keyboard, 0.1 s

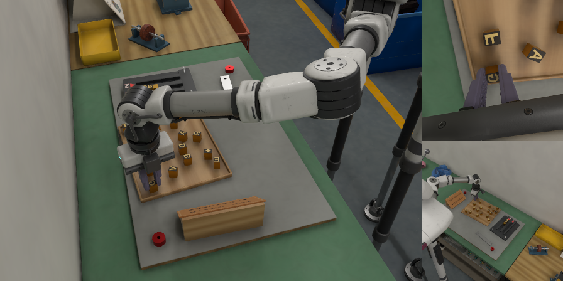R -158 729 640, -1 100 1, 90 1 44, 18. Base. Camera 772, -2 68 73, 100 3 0

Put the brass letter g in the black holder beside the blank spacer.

> r5 x18
